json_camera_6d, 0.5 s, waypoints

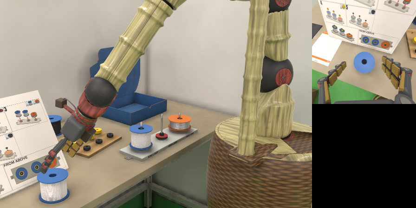R -296 167 1021, -55 72 42, 32 -28 90, 116. Base. Camera 596, 1 -95 -30
{"arm": {"position": [-0.296, 0.167, 1.021], "rotation": [-0.772, -0.630, 0.079, 0.324, -0.284, 0.902], "gripper": 0.116}, "base": [0.000, 0.000, 0.000]}

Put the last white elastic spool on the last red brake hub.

{"arm": {"position": [-0.312, 0.215, 1.044], "rotation": [-0.764, -0.639, 0.088, 0.339, -0.281, 0.898], "gripper": 0.116}, "base": [0.000, 0.000, 0.000]}
